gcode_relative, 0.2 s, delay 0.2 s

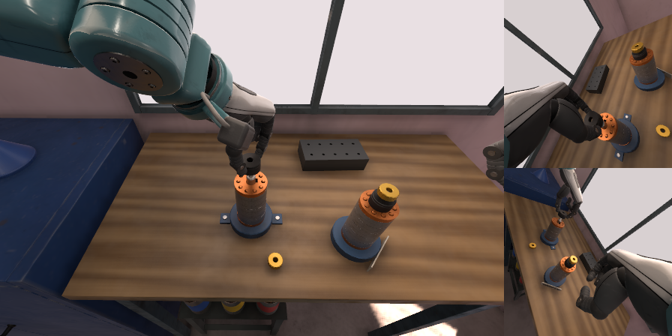R 333 -284 1075, 0 0 -100, 87 50 0, 5, tips 18 33 106, 18 62 107, 6 43 74. L 436 7 1030, 0 0 -100, -81 59 0, 16, tips 15 -25 125, 15 -67 125, 6 -45 62. Base. Head 1 46. Camera 189 1 1267, 69 1 -72, 2 -100 0

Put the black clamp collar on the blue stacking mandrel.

T1 G91 G1 X0.0 Y0.0 Z0.0 A0.0 B0.0 C0.0 S4.9
T2 G91 G1 X0.2 Y0.0 Z-11.4 A-0.1 B0.3 C0.0 S1.4
